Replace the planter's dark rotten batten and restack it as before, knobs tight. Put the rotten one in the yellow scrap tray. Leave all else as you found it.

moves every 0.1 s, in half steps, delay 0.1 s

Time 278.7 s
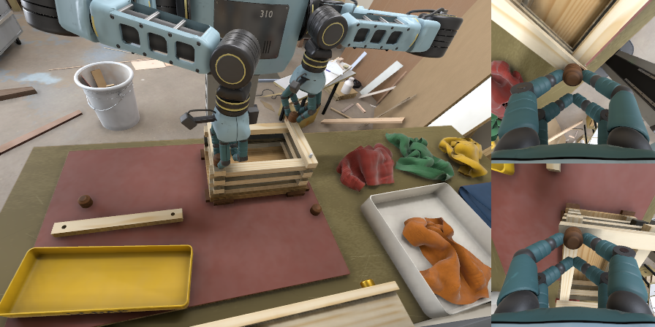C550 R501598341500600500458500591020t519482631i519518631m481505627r481494627e429538365 L548598389500600500415500553019t519517630i519482631m481494627r481505627e622546409

R482498521500360500500 L477498508500360500500e484480484
R478498516500360500500 L476496504498360501500
R477498512501360502500e480512505 L477496499498358501500
R475498506501362502500e481506506 L478496493499358503500
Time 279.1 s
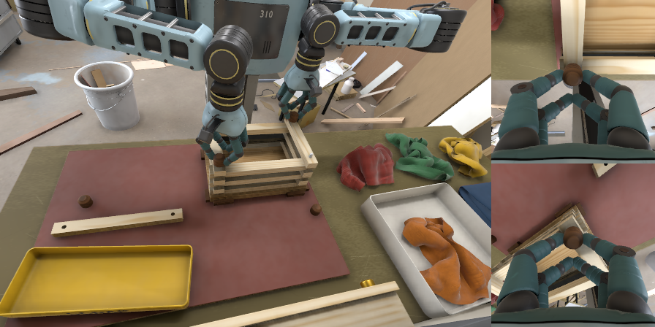C550 R499598343500600500404500527020t519482631i519518631m481505627r481494627e425540365 L545598389500600500404500471019t519517630i519482631m481494627r481505627e619542406

R475498502500362500500 L480498490501360502500
R476498498500360500500 L485498486500360500500
R477498493500360500500 L488498483500360500500
R481498487500360500500 L492496482498360501500e488480496
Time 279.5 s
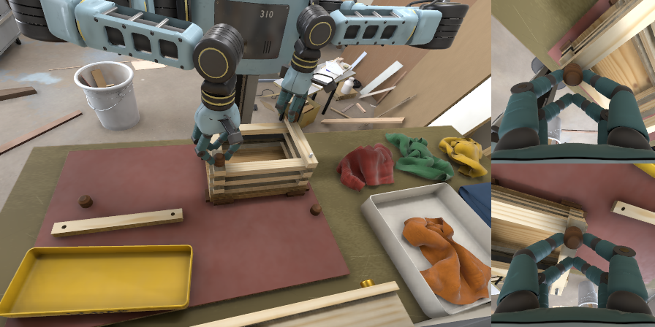C550 R495598343500600500417500445020t519483631i519518631m481505627r481494627e422542367 L542598386500600500460500408019t519517630i519482631m481494627r481505627e616539403

R484498484500360500500 L495496480498358501500e491480499
R487498481500360500500 L502496480500358500500e495480504
R493498479500360500500 L506496481500358500500e500484506
R497498480498360501500 L511496484500360500500e503486509
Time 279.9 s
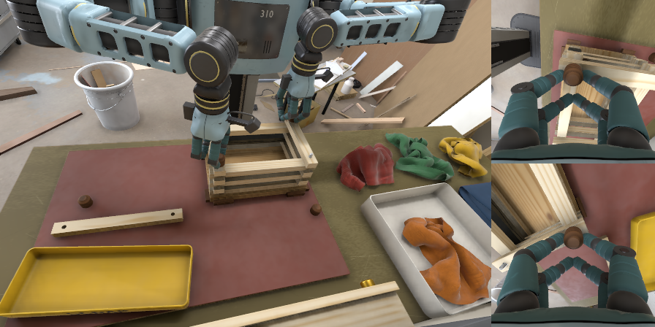C550 R493598340500600501487501401020t519483631i519519631m481505627r481494627e421545367 L542598383500600500544500410019t519518630i519482631m481494627r481505627e615536403

R504498480498360501500 L514496487500360500500e506486513
R509498482500360500500 L518498492500360500500e508486516
R512498485500368500500 L518496498500368500500
R510498492499408498500 L513496500499406498500
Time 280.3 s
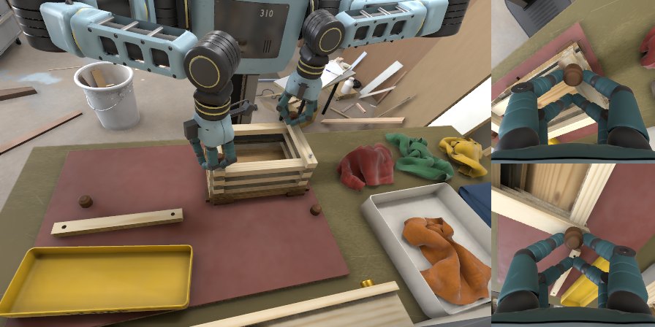C550 R494598336500600501566501425020t519483631i519519631m481505627r481494627e423546366 L545598380500600500597501474019t518517630i519482631m481494627r481505627e616533406

R506498498499452498500
L501498502
L499498503500498500500
hold
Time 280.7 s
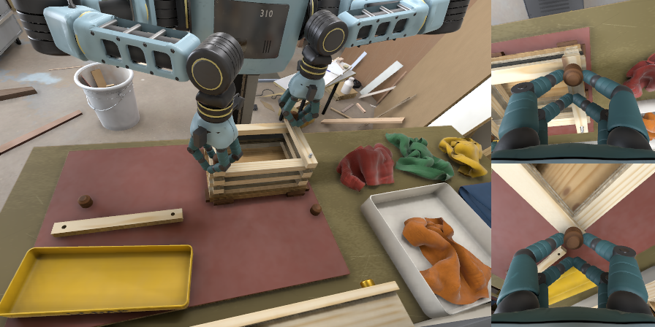C550 R495598335500600500586500449020t519483631i519519631m481505627r481494627e424547365 L546598380500600500600500505019t518517630i519482631m481494627r481505627e617532407

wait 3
R501496502
hold
hold
Rt500508497i501487496m500494497r500506497 Lt500492497i500513495m500505497r500495497
Rt500501500i500501500m500499500r500499500 Lt500499500i500499500m500499500r500499500
R501496502500502500500t500498500i500502500m500502500r500498500 L499496503500502500500t500502500i500498500m500498500r500502500
R499498503500508500500t500496500i500504500m500504500r500496500 L498498501500506500500t500504500i500496500m500496500r500504500
R496498506500532500500t500494500i500507500m500512502r500490502 L494498502500532500500t500506500i500494500m500490502r500511502
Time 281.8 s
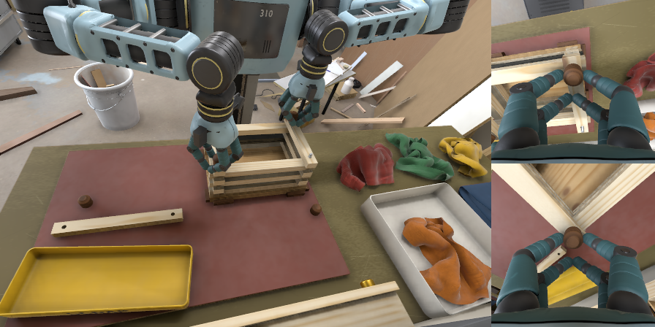C550 R495597335500600500586500448025t519480631i519521631m481507627r481492627e424547365 L546598380500600500600500504024t518520631i519480631m481492627r481507627e617532407

R491500510500562500500t500493500i500505500m500514503r500487503 L490500501500562500500t500507500i500494500m500488503r500514503
R487500513500594500500t499497500i500502500m500513503r500488503e487494506 L485500505500594500500t500503500i500497500m500488503r500513503
R487500517500616500500m500509502r500491502e486486509 L482500508500616500500m500491502r500509502
R490498520500628500500e486486509 L482498515500628500500m500494502r500506502
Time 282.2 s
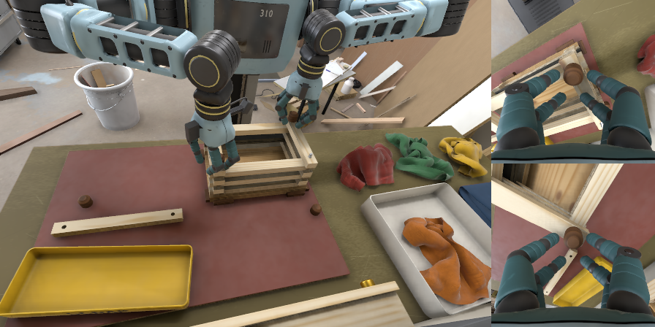C550 R493598336500600500558500419035t519474631i519525631m481520630r481480630e423546365 L544598380500600500593500464035t518526631i519475631m481481630r481520630e616533406

R493498523500634500500t500501500m500503501r500496501 L483498518500632500500t500499500
R500498525500634500500 L486500522500634500500e497510491
R504498524500634500500 L491500522500634500500m500499500e500510494
R508498523500634500500m500501500 L497500522500634500500r500501500e503512497
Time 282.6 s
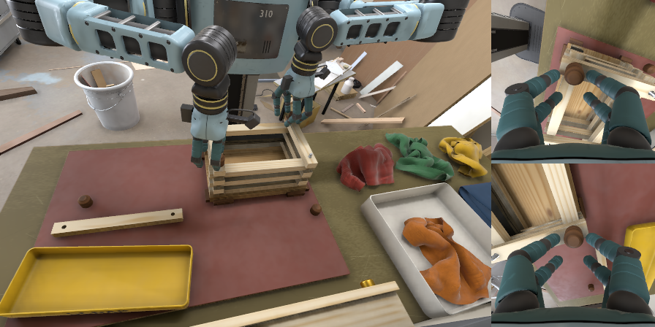C550 R492598340500600500481500402034t518475631i519525631m481524631r481476631e421544367 L541598383500600500538500408034t518525631i519475631m481476631r481524631e615535403

R511498521500634500500 L499498523500634500500e508516499
R517500518500634500500 L506500523500634500500e510518503
R520500514500634500500 L510500522500634500500e515520508
R520498510500634500500 L513500521500634500500e516518511
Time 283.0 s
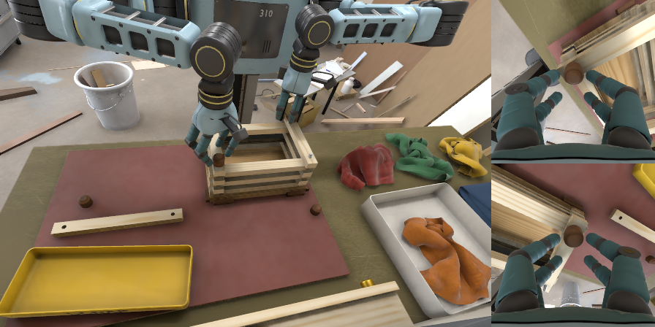C550 R495598343500600500415500447034t518475631i519525631m481524631r481476631e421542367 L541598387500600500458500409034t518525631i519475631m481476631r481525631e615538403

R521498506500634500500 L517498518500632500500e517518513
R522498501500634500500 L519500513500632500500e518518515
R520500497500626500500 L520500508500626500500
R514500497500588500500 L512500504500588500500
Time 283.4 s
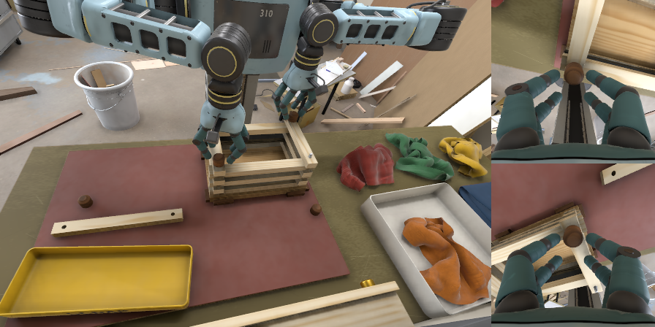C550 R498597344500600500403500526034t518475631i519525631m481524631r481476631e425540366 L544598389500600500405500468034t518525631i519475631m481476631r481525631e618541405

L507498502500546500500
R500498500499514498500 L501498502
hold
hold
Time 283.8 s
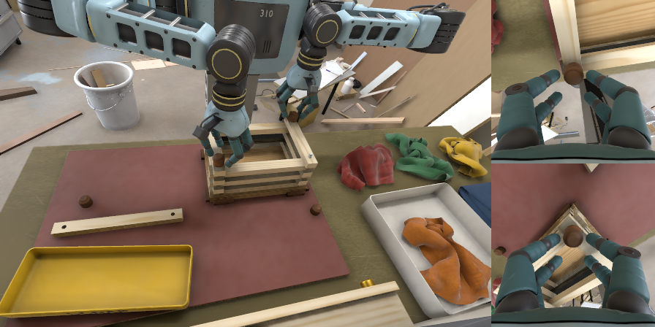C550 R500597343500600500415500553034t518475631i519525631m481524631r481476631e427539365 L546598389500600500400500498034t518525631i519475631m481476631r481525631e620543407

Rt500506500i500494500m500494500r500506500 Lt500495500i500506500m500506500r500494500
Rt500502499i500497499m500497499r500503499 Lt500498500i500502500m500502500r500497500
Rt500507498i500489497m500489497r500511497 Lt500494498i500510497m500510497r500489497
Rt500505500i500495500m500495500r500505500 Lt500496500i500505500m500505500r500495500
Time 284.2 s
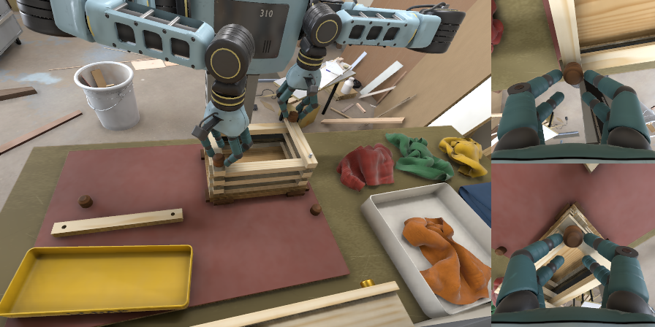C550 R500597343500600500415500553027t518479631i519521631m481521631r481479631e426539365 L546598390500600500400500497028t518522631i519478631m481479631r481521631e620543407

Rt500503501m500497501r500503501 Lr500496500
Rt500497501i500502501m500499502r500502502 Lt500503501i500498501m500502501r500498501
Rt500502499i500496499m500499500r500502500 Lt501500500i500501500m500500501r500499500
Rt500509497i500487496m500489496r500511496 Lt500493498i500511497m500509497r500491497
Rt500515494i500478491m500481491r500519491 Lt500486495i500521492m500517492r500482492
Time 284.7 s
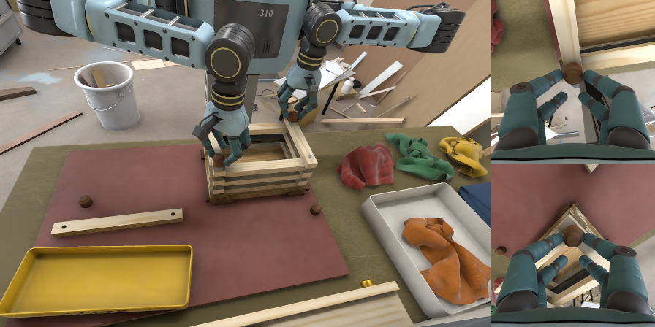C550 R500597343500600500415500553025t518479631i519520631m481516631r481484631e426539365 L546598390500600500400500497025t519521631i519480631m481484631r481516631e620543407

Rt500516494i500476489m500480490r500520490 Lt500484494i500525489m500522489r500478489
R499500503500494500500t500517494i500475489m500485493 L499500503500494500500m500516492r500484492
R496498506500470500500t500516494m500488494 L494498502500470500500t500484494i500524489
R490498508500440500500 L490498501500442500500
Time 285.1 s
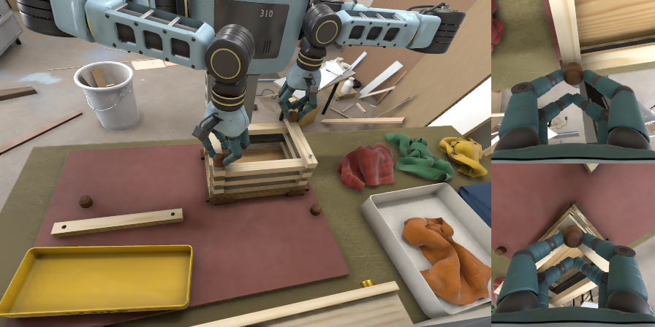C550 R500598343500600500415500552020t518482630i519518631m481506627r481494627e426539365 L546598390500600500400500496020t519518630i519482631m481494627r481505627e620543407

R485498507500408500500 L485498499500410500500
R481498506500388500500 L482498496498386501500e484478489
R480498503500376500500 L482498491498374501500
R478500499500370500500e483508506 L483498487500370500500
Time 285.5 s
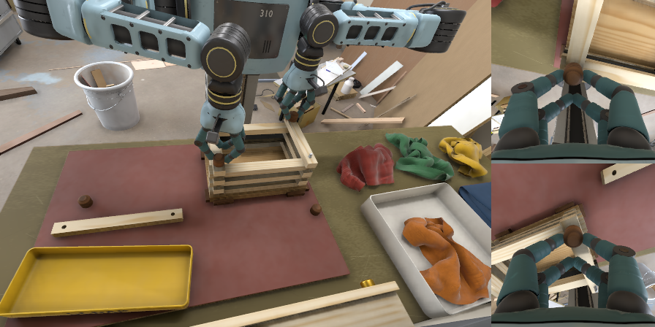C550 R498597344500600500400500507020t519482630i519518631m481506627r481494627e424541366 L544598389500600500413500451019t519518630i519482631m481494627r481505627e618541405

R480500492500370500500 L488498483500370500500
R482500489500370500500 L492498482500370500500
R485498486500370500500 L498498482500370500500
R489498485500368500500 L502500480500370500500
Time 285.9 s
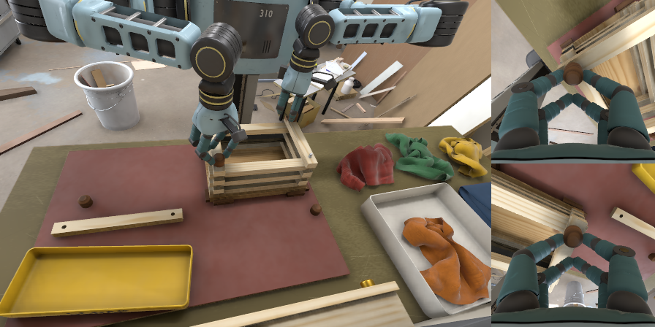C550 R494597343500600500425500434020t518482630i519518631m481506627r481494627e421543367 L541598386500600500474500403019t519518630i519482631m481494627r481505627e615538403

R492498484500368500500e501508497 L504500482500370500500e497482503
R498500482500370500500e505506496 L509498482500368500500
R502498480500370500500e509504495 L512498485500368500500
R506498481500370500500e511504494 L517498488500370500500
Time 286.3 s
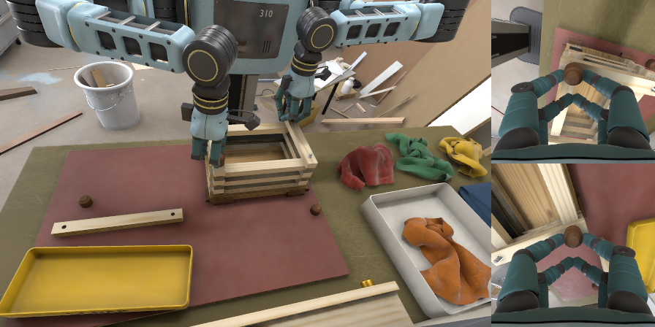C550 R492597339500600501496501400020t518482630i519518631m481506627r481494627e421545367 L542598382500600500551500414019t519518630i519483631m481494627r481505627e615535403

R509498484500370500500 L519500494500370500500
R513500487499376498500 L520498497500378500500
R511500494499414498500 L515498501500414500500
R506498498497456499500 L507498502
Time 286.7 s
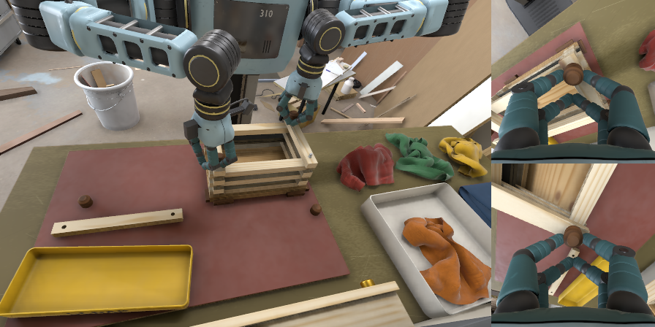C550 R494597336500600501568501426020t518482630i519518631m481506627r481494627e423546365 L545598380500600500597500476019t519518630i519483631m481494627r481505627e616533406

R503498503498486501500
R501498504 L499500504500498500500
hold
hold
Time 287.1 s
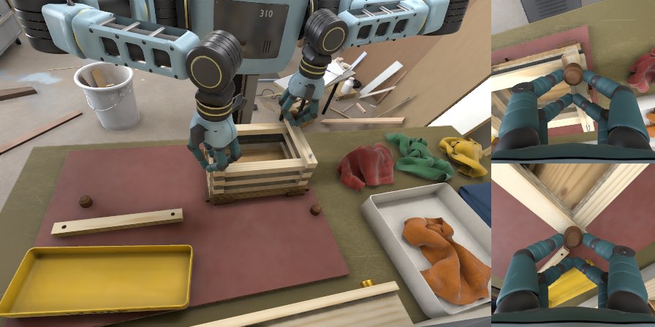C550 R494597335500600500581500441020t518482630i519518631m481506627r481494627e424546365 L546598380500600500600500495019t519518630i519483631m481494627r481505627e617533407

hold
R499496504 L499496504
R499492504 L499492504
R501488504 L499488504
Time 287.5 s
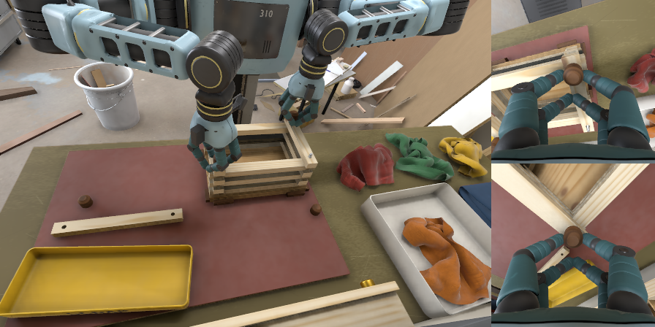C550 R494597335500600500581500441020t518482630i519518631m481506627r481494627e424546365 L546598380500600500600500495019t519518630i519483631m481494627r481505627e617533407

R501488504 L501488502
L501492502
hold
hold
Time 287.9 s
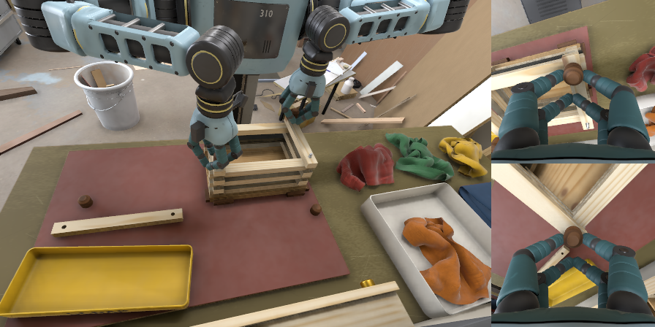C550 R494596335500600500581500441020t518482630i519518631m481506627r481494627e424546365 L546596380500600500600500495019t519518630i519483631m481494627r481505627e617532407

R499498503
hold
R499496503500502500500 L500496500
R492486501500514500500 L501486489499506498500
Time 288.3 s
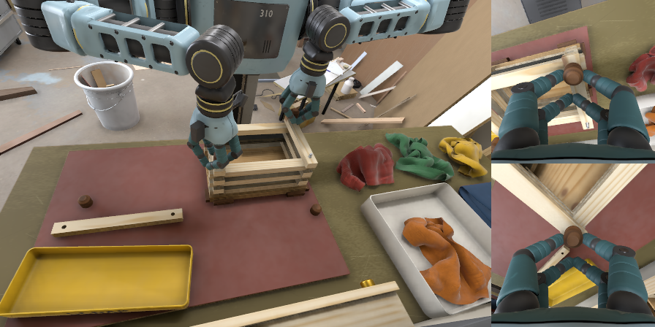C550 R494596335500600500581500441020t518482630i519518631m481506627r481494627e424545365 L546596380500600500600500495019t519518630i519483631m481494627r481505627e617532407

R481474500500530500500 L502474474499512498500
R462470500500560500500 L502470442500526500500
R445474500500586500500 L505474414500538500500
R430484498500610500500 L506484386498552501500
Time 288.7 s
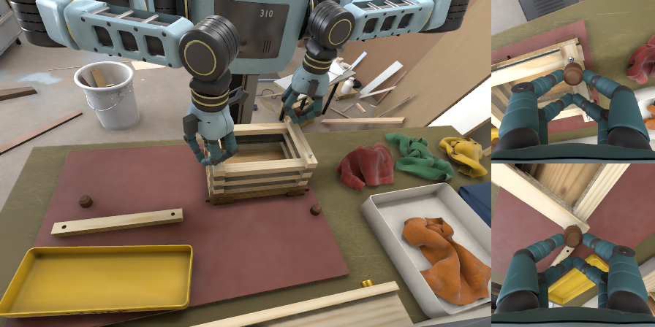C550 R492592335500600500570500428020t518482630i519518631m481506627r481494627e422544366 L546593375500600500599500488019t519518630i519483631m481494627r481505627e615531406

R423492497500620500500e446494533 L507492371498558501500e459510455
R419498498500626500500 L508500362498562501500
R422500499500628500500 L510506361497562499500
R420502500500628500500 L510524366496560499500
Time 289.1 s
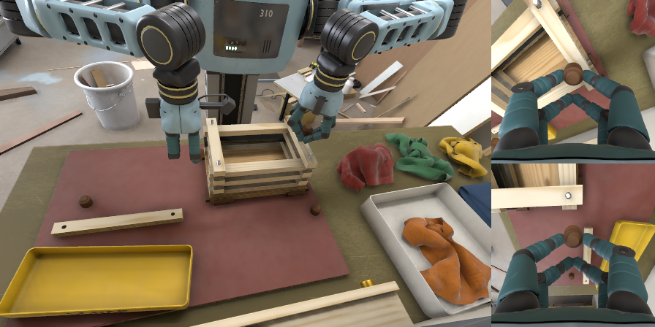C550 R479590334500600500507500400020t518482630i519518631m481506627r481494627e412543372 L547591353499600501590501456019t519518630i519483631m481494627r481505627e609533399

R422506499500628500500 L508544375496556499500
R421520497500628500500 L508568398496546499500
R422540499501630502500e458514539 L507582426497534499500
R422562499503630501500 L505590458496520499500
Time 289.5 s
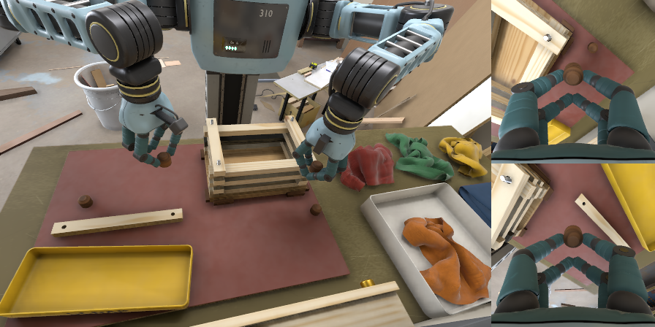C550 R464592334501600500434500425020t518482630i519518631m481506627r481494627e403546379 L548597331499600501570501429019t519518630i519483631m481494627r481505627e598540389

R422578499501628502500 L502592482496510499500
R422588499500628500500 L503594495
R422592499498628501500t500515495i500474488 L502592499
R424592500500626500500 L501588502t500485495i499524489
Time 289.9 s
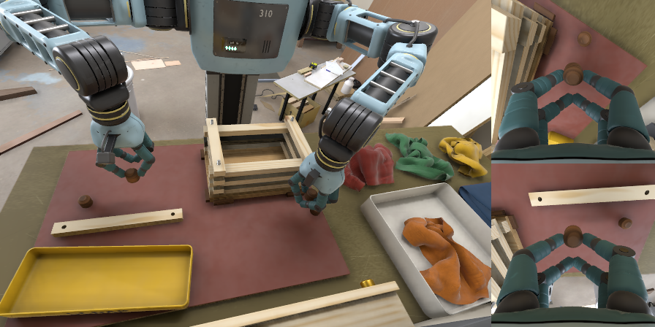C550 R450605333500600500400500494020t518482630i519518631m481506627r481494627e395550387 L549613325500600500563500422019t519518630i519483631m481494627r481505627e595548386

R428592499501618502500 L501582504
R441588501501598502500 L501564504
R456582500499574503500 L503546503
R475564502498544501500
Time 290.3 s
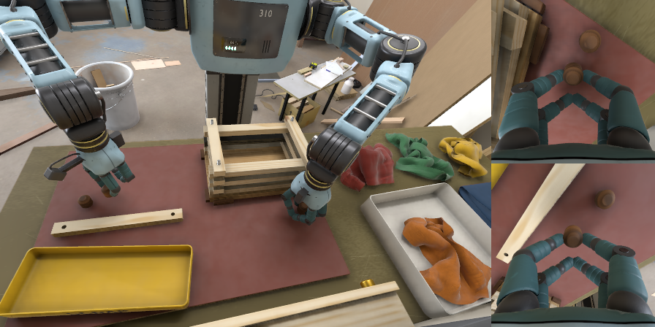C550 R437621332500600501422500562020t518482631i519518631m481506627r481494627e391555393 L549628325500600500563500422019t519518630i519483631m481494627r481505627e594555385

R488544502
R499522503 L501500502
hold
Li499524489
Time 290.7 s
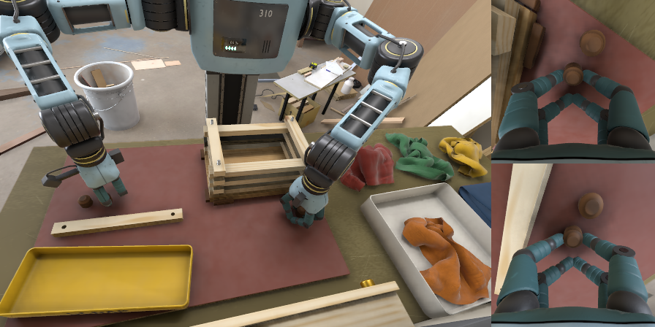C550 R433631332500600500435500576020t518482631i519518631m481506627r481494627e391557394 L549631325500600500563500422019t519518630i519483631m481494627r481505627e593556385

Li499524489
Li499524489
Li499524489
Li499524489
L503498501i499524489
Li499524489
L504498501i499524489
L503498501i499524489
Li499524489
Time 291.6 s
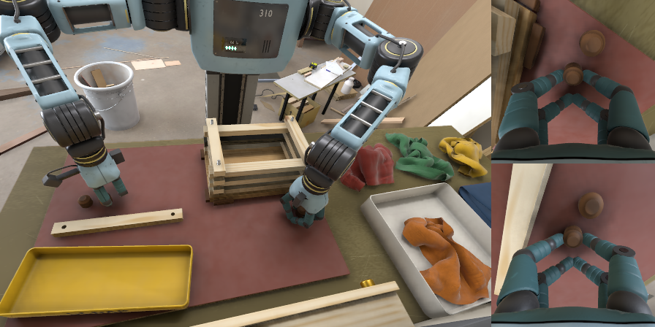C550 R433631332500600500435500576020t518482631i519518631m481506627r481494627e391557394 L549631325500600500563500422019t519518630i519482631m481494627r481505627e593556385

Li499524489
Li499524489
R501498502500500500500 Li499524489
Li499524489
Li498524489
Li498524489
R501498502500500500500 Li498524489
Li498524489
Li498524489
Rm500489494r500511494 Lm500511494
Rt500511496i500482493m500493496r500507496 Lt500490496i500518493m500507496r500493496
R503500503t500503499i500495498m500499499r500501499 Lt500497499i500505498m500501499r500499499
R503502503500498500500t500499500i500501500m500503500r500497500 Lt500501500i500499500m500497500r500503500
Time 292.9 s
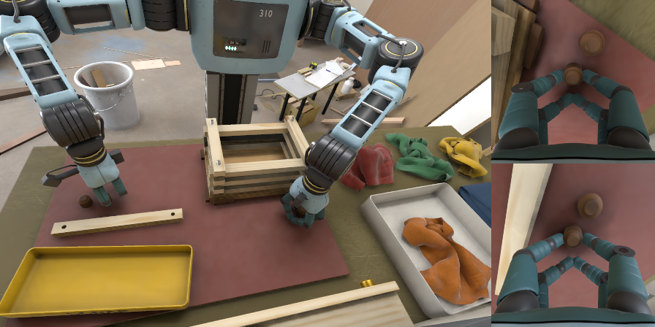C550 R433631332500600500436500577020t518482631i519518631m481506627r481494627e391557394 L549631325500600500563500422019t519518630i519482631m481494627r481505627e593556385

Rt500497500i500503500m500505500r500495500 Lt500503500i500496500m500495500r500505500
Rt500495500i500505500m500508501r500492501 Lt500505500i500495500m500492501r500508501
Rt500489500i500510500m500516503r500484503 L501498502t500511500i500490500m500484503r500516503
Rt500492500i500508500m500516503r500484503 Lt500508500i500493500m500484503r500516503
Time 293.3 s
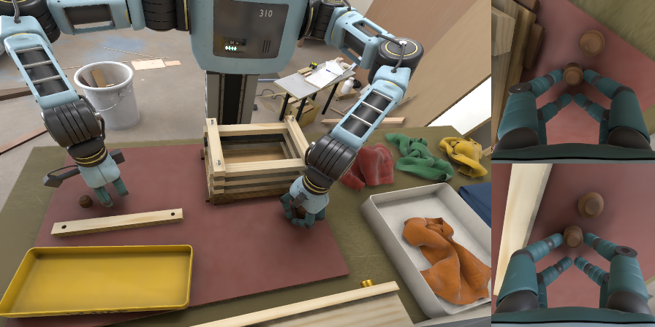C550 R433631332500600500435500576027t518479631i519521631m481510627r481490627e391557394 L549631325500600500563500422026t519521631i519479631m481490627r481510627e593556385

Rt500496500i500504500m500513503r500487503 Lt500504500m500487503r500514503
Rm500508502r500492502 Li500499500m500492502
Rt500501500
hold
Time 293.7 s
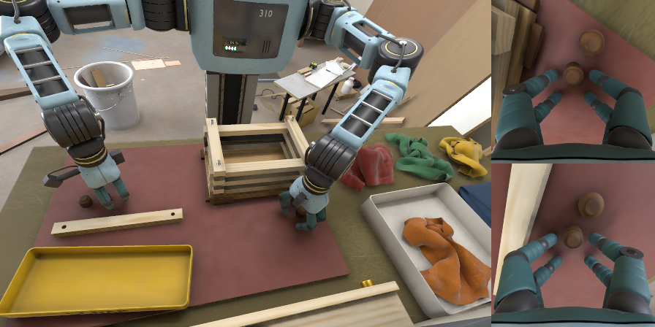C550 R433631332500600500435500576041t518471631i519528631m481525630r481475630e391557394 L549631325500600500563500422040t519528631i519472631m481474630r481526630e593556385

R501498502
R501494502 L501496502
R503482503500498500500 L501484504
R513466506500494500500 L501466504
R532440514500484500500 L503442503
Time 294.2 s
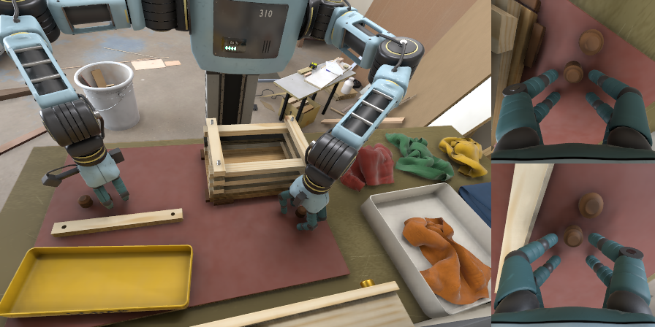C550 R434629332500600500435500576040t518472631i519528631m481527631r481473631e391557394 L549630325500600500563500422040t519528631i519472631m481473631r481527631e594556385

R559420524500472500500 L503420503
R589404538500456500500 L503406501
R613400546500444500500 L501402504502504499500
R629398551502436499500 L502402512502514499500
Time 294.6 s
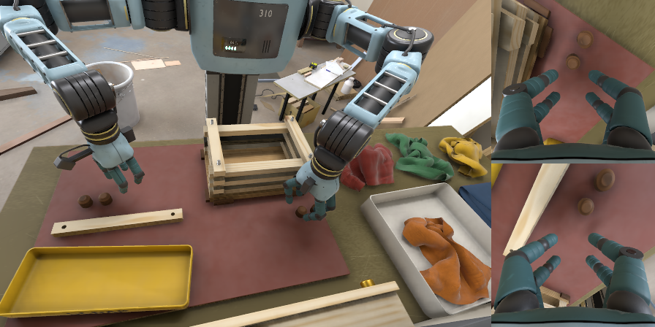C550 R445616337500600499422501562040t518472631i519528631m481527631r481473631e391555393 L549616325500600499563499422040t519528631i519472631m481473631r481527631e595550386

R635400556503432501500e550464435 L502402525500530500500
R637408557502430499500e566458427 L503404546500558500500
R637422557500432500500e576458426 L501412565500586500500
R635448556502432499500e583466428 L502434582502608499500
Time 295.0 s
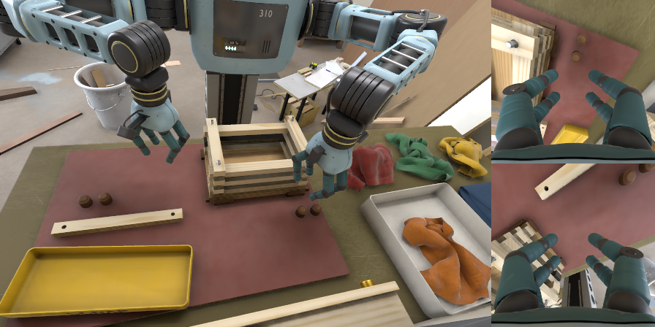C550 R468599346500600500403500525040t518472631i519528631m481527631r481473631e399549383 L549598330500600499543499410040t519528631i519472631m481473631r481527631e598542388

R630472553502436499500e589474432 L502458588502622499500
R610496545502446499500 L502482592502626499500
R586512534501458497500 L502494592502628499500
R552534523501474497500 L500500593502628499500
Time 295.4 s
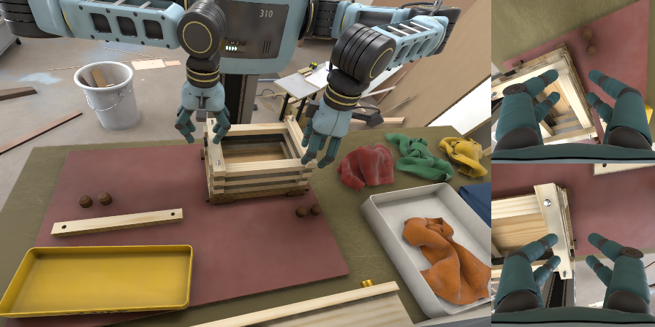C550 R489594354499600500401499489040t518472631i519528631m481527631r481473631e414544371 L549591345500600499472499404040t519528631i519472631m481472631r481527631e606539394

R525548513 L500504593502628499500
R506548506499496498500 L500514589502622499500e536510530
R501538504 L500528580502610499500
R499522503 L500548561502584499500
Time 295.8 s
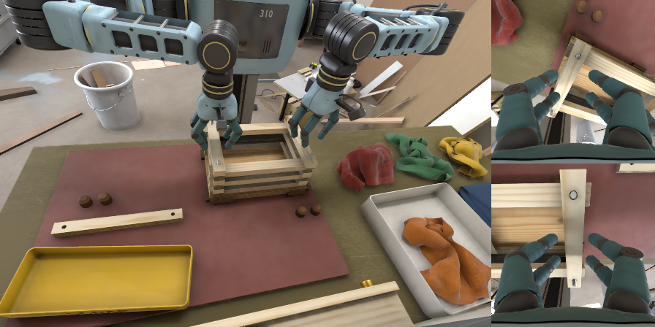C550 R494602356500600500402500481040t518472631i519528631m481527631r481473631e419547367 L550592360500600499414499450040t519528631i519472631m481472631r481527631e614541400

L499562540503556501500
L501556521503528501500
L499542511
R501498502 L499522504
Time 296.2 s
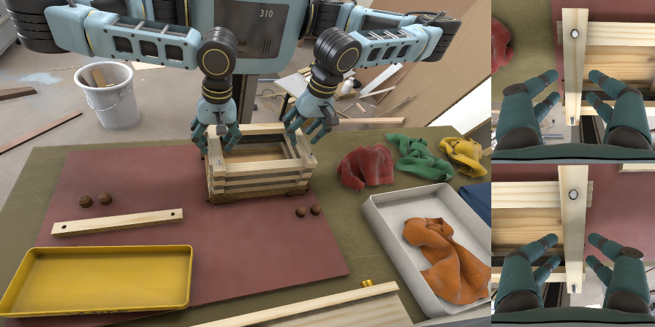C550 R494604356500600500402500481040t518472631i519528631m481527631r481473631e418548367 L550602367500600500402500480040t519528631i519472631m481472631r481527631e617545403

hold
hold
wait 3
R501500502
hold
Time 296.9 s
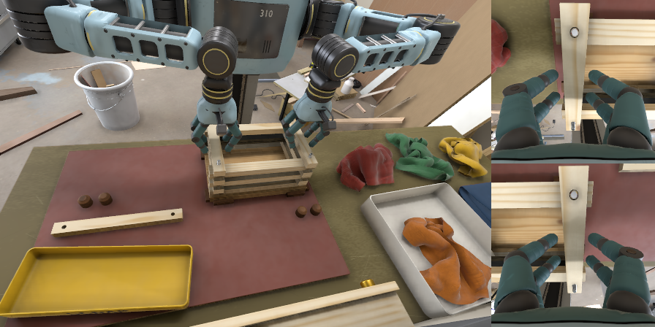C550 R494604356500600500402500481040t518472631i519528631m481527631r481473631e418548367 L550604367500600500402500480040t519528631i519472631m481472631r481527631e617547403

hold
Rt500501500i500499500m500499500r500501500 Li500501500m500501500
Rt500512500i500488500m500488500r500512500 Lt500489500i500512500m500512500r500489500
hold
Rt500511500i500488500m500489500r500511500 Lt500489500i500512500m500511500r500489500
Rt500501500i500496499m500496499r500503499 Lt500499500i500503499m500503499r500497499
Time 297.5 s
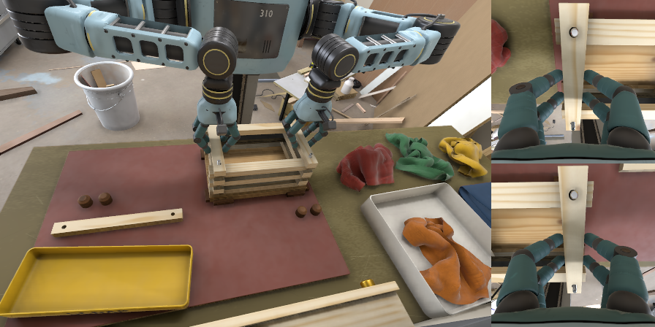C550 R494604356500600500402500481023t518481631i519520632m481520632r481481631e419548367 L550604367500600500402500480023t519520631i519480631m481480631r481520631e617547403

R501500502t500505497i500489495m500488495r500510495 Lt500495498i500511496m500511496r500490497
Rt500510495i500481492m500480491r500518492 Lt500489496i500519492m500519492r500482493
Rt500512495i500480492m500479491r500519492 Lt500487495i500520491m500521491r500480492
Ri500481492 Lm500519492
hold
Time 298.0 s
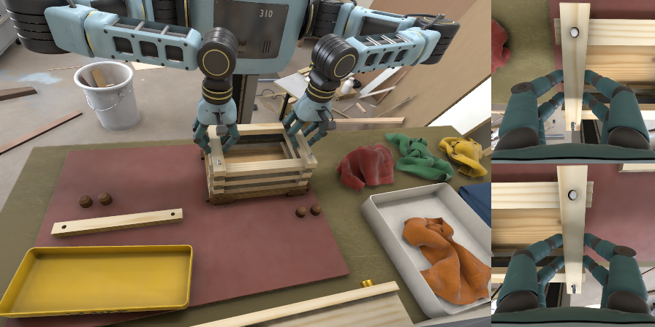C550 R494604356500600500402500481021t518482630i519519631m481519631r481482631e419548367 L549604367500600500402500480021t519519631i519482631m481482631r481519631e617547403

R501498502 L501498502
R501490502 L501490502
R501478502 L501476502
R501456502 L501456502
R501436502 L501436502
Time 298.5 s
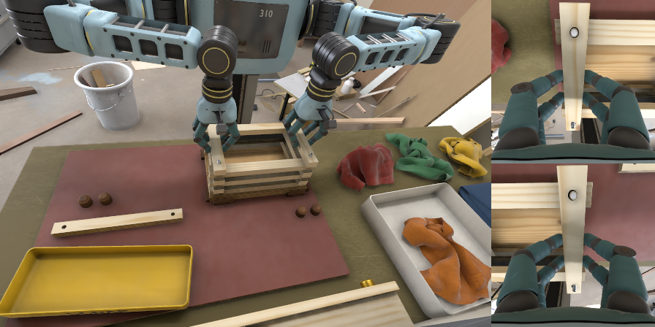C550 R494603356500600500402500481021t518482630i519519631m481519631r481482631e418547367 L550602367500600500402500480020t519519630i519482631m481482631r481519631e617546403

R496434501500504500500 L497436499500494500500
R490450497500512500500 L492450490500486500500
R471474484500536500500 L478474467500466500500
R450492470500564500500e465494522 L461488439500440500500
